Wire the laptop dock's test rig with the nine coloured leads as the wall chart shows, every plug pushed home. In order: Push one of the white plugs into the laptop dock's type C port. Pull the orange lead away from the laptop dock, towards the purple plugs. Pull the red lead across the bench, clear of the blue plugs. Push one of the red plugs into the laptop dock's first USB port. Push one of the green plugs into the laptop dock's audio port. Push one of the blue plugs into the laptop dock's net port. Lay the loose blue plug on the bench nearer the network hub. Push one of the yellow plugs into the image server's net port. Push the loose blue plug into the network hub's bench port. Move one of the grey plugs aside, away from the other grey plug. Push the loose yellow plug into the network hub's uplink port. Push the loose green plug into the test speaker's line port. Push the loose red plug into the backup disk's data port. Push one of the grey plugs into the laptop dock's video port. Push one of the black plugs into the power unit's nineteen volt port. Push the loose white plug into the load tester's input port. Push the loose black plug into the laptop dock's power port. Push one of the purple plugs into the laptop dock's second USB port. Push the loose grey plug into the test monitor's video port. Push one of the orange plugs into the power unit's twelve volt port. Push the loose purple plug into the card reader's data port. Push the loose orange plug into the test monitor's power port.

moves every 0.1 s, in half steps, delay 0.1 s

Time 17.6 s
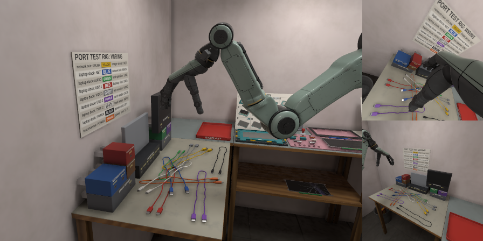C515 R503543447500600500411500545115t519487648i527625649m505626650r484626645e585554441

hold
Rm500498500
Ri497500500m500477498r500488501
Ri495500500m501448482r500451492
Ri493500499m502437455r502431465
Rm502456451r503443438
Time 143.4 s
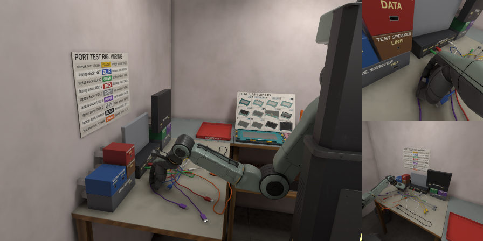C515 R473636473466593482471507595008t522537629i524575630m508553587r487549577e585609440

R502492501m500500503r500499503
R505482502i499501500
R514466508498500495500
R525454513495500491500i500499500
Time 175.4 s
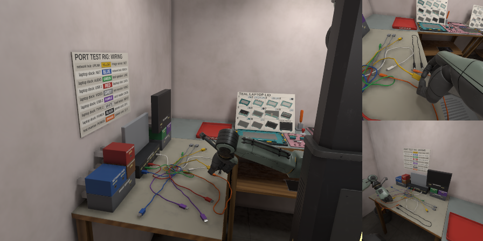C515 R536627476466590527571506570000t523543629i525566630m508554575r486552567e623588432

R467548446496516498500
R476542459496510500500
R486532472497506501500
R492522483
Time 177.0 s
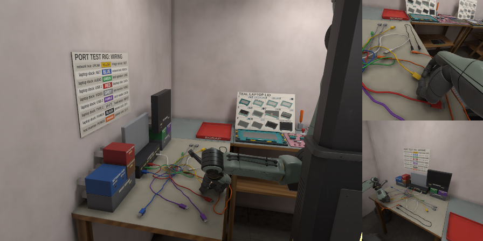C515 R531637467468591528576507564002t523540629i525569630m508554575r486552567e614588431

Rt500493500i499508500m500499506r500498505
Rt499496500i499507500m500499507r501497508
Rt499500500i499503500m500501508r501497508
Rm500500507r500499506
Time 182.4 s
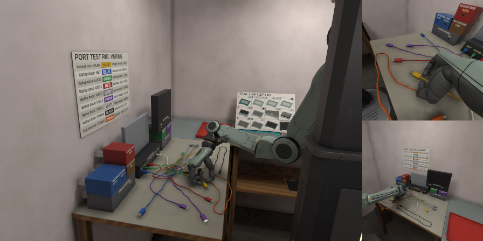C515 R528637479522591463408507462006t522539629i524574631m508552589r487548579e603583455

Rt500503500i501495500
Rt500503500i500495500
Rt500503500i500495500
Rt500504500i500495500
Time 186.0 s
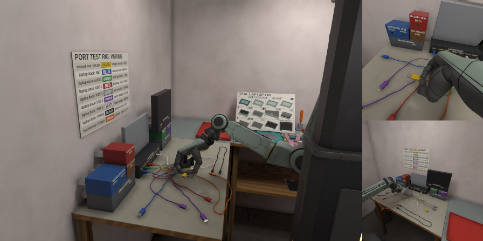C515 R505621472485590458413508548000t522545629i525564631m508553581r487550572e614587440

R454500484502554501500
R454502484501552503500t501505498i501495498
R454504484499550502500t501506497i501494497m500501499r500501499
R456506485500548500500m500501498
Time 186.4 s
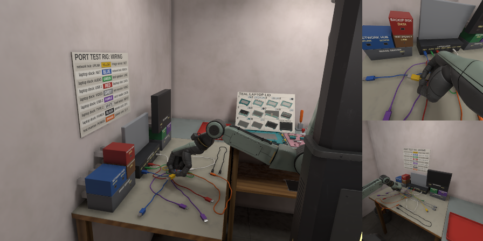C515 R495622469470589466439509578000t522545629i526564631m508553582r487549573e613587437

R456508485502548501500t500504498i500496498m500500499
R454510484500550500500m500500501r500500501
R453512484499552502500
R453516484499552502500
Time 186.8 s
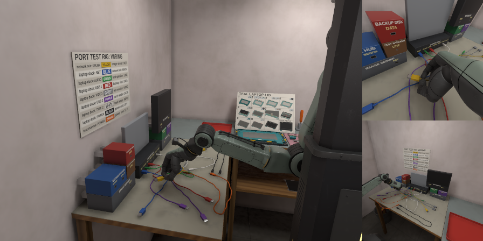C515 R484624466459589480472509596000t522545629i525564631m508553582r487550573e604586435

R450520485500552500500
R449522486500552500500
R451524487500548500500
R454524491500540500500
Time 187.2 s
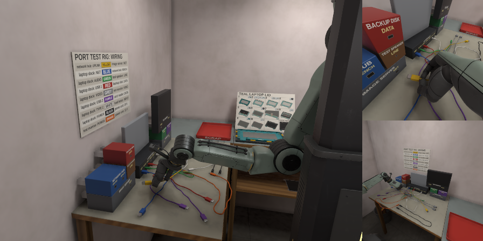C515 R472630463454589499514509599000t522545629i525564631m508553582r487550573e586580433

R459522495500532500500t501506497i501495497m500500499r500500499
R472514499498520499500i501494497
R485506500t501507497m500500498r500500498
Rt501508496i501493496m500500498
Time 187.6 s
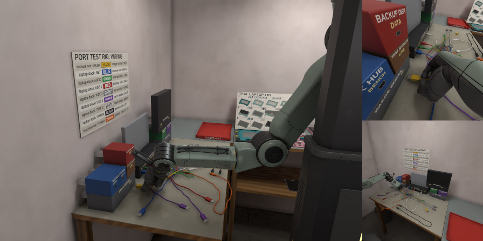C515 R466633463454589504526510596000t522545629i525564631m508553581r487550572e574574431

Rt501506497i501495497m500500497r500501497
R498498499t501505498i501496498m500500497r500501497
R498500499m500501497
hold
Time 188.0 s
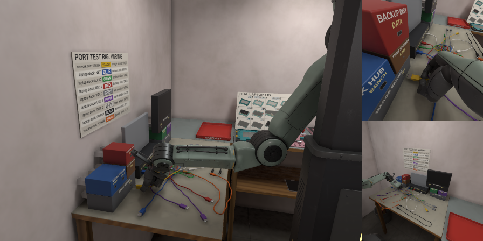C515 R466633463454589503526510596000t522545629i525564631m508554577r486551569e573573431

R500500500502502501500r500501499
R496498498502506505500
R493498497501512507500
R491500500501510507500
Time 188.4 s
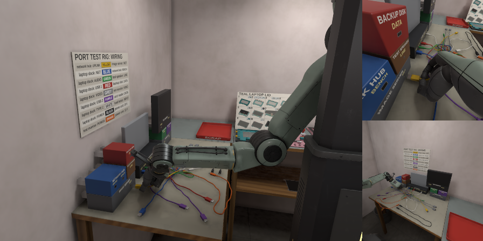C515 R465632463452587507530510595000t522545629i525564631m508554577r486552568e572573431

R488502501500506504500
R488500503
R486498502
R490500502
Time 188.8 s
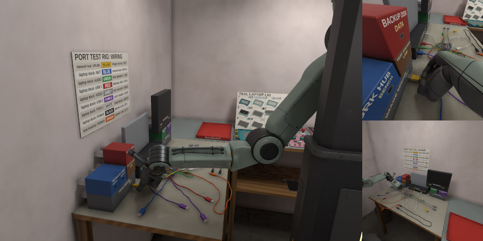C515 R462633464450587508533510594000t522545629i525564631m508554577r486552568e569571430

Rt501506497i501494497m500500499
R497498501i501493497
Rt501508496i501492496
hold
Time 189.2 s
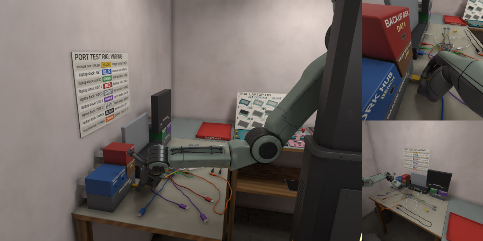C515 R462633464450586508533510594000t522545629i525564631m508554576r486552568e569570431

Rt502511494i502489494m500500501
R489496500t503518489i503483489r500499501
R480494500501500498500i504483489m500500502
R477494503t504519489
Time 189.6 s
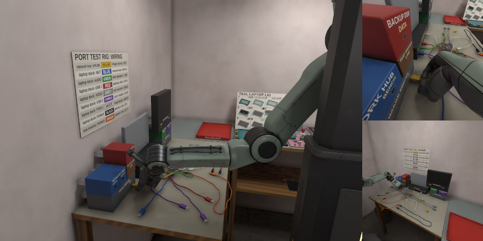C515 R461632464451587508533510594000t521546629i525564631m508554577r487551569e567569430

R477496503i504482488
R477496503499500502500t504520488
Ri504481487
R482496501
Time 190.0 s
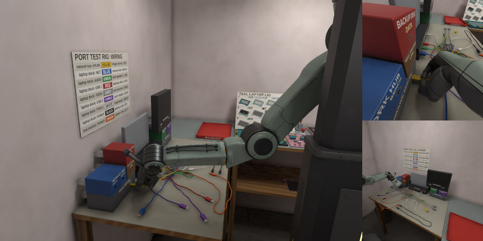C515 R459632464451587508533510594000t521546629i525564631m508554578r486551569e565567431

Rt505521487i505480486m500500499
hold
Rt505522486i505479485r500500499
R484496502
R491498500t504517489i503485489m500499502r500500502
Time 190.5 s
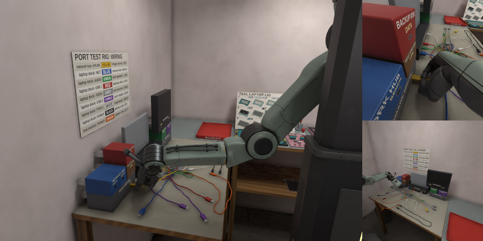C515 R459632465451587508533510594000t521546629i525564631m508554577r487551568e565567431

R498500499500500500500t503504496i501498496m500497505r500499506
R498500499t502494500i499508500m500498510r500500508
R500498500t501492500i498510500m500499509r500499507
R505492498t501491501i498510501m499501507r500499505
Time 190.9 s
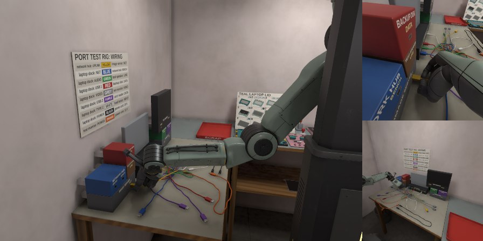C515 R460632464451587508533510594003t522541628i524573630m508551587r487550577e566568431

R511486496500494500500i499504500m499500503r500498504
R516478488501480498500t500499501m500501502r500499502
R525474478502466496500i500499500
R525476472502454496500m500501500
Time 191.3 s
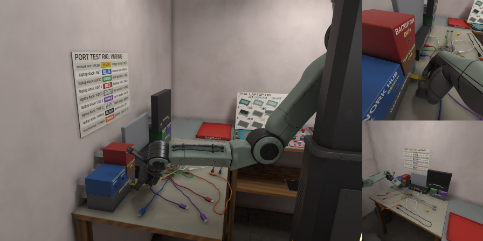C515 R463627460452588500515509598007t522538629i524575630m508552590r487548580e574574431

R524482469502444496500t500501500
R521486468503440497500
R518492469503440499500
R516496470501440498500
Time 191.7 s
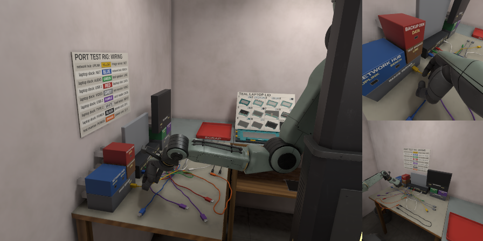C515 R468625453458589483476507597006t523538629i524574630m508553589r487548580e589581432

R515498472501438498500
R513500471501438498500
R512502473501440498500
R508504473500440500500
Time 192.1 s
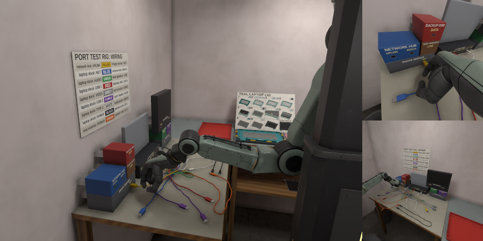C515 R471625446471590468435506576006t523538629i524574630m508553589r487548580e595583435

R508510473500440500500
R504516476500450500500
R503518479498464499500
R501516487498478499500
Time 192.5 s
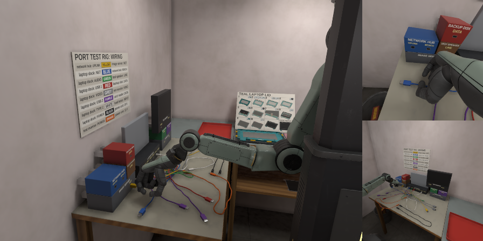C515 R473628440486591460411506545006t523538629i524574630m508553589r487548580e594583437

R499512493500490500500
R500508496
hold
R500502500
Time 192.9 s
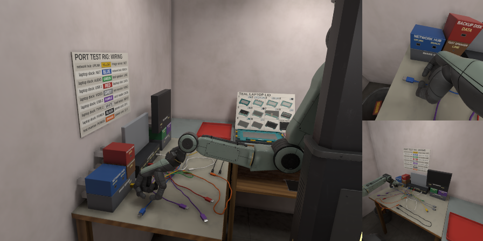C515 R473629439487591460410506543006t523538629i524574630m508553589r487548580e594583438

hold
hold
R499504497498498499500
R497510492
R495518487
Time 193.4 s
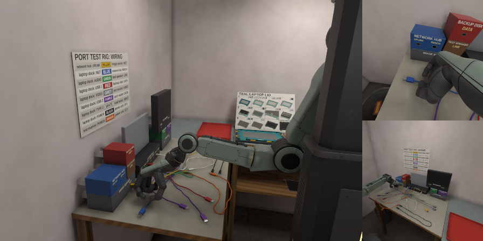C515 R472630439488590459409507542006t523538629i524574630m508553589r487548580e593583438

R496524485500498500500
R495524487
R496520489
R497514492
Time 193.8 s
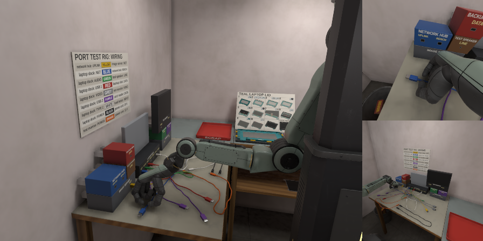C515 R471635436489590459409507541006t523538629i524574630m508553589r487548580e592582437

R498508495
hold
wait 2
Rt500503500i501497501
Rt500504500i501496501
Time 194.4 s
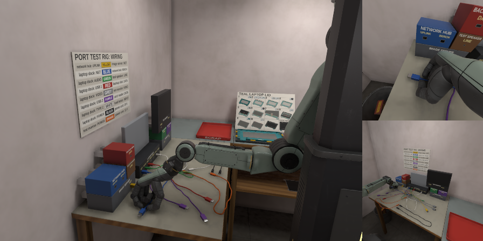C515 R471637435488590459409507541006t523539629i524574630m508553589r487548580e592582437

Ri500495500
Rt500503500i500495500
Rt499503500i500495500
Rt500504500i501495500
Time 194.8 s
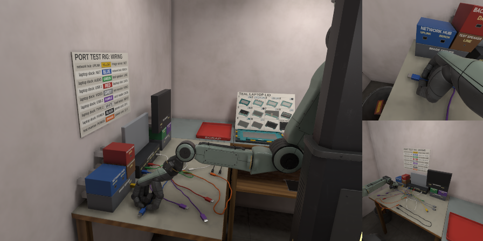C515 R471637435488590459409507541000t522543629i524568631m508553589r487548580e592582437

Rt500504500i501495500
Rt500504500i500499500
Rt500503498i500497498
Rt501504497i501495497m500500497r500500497
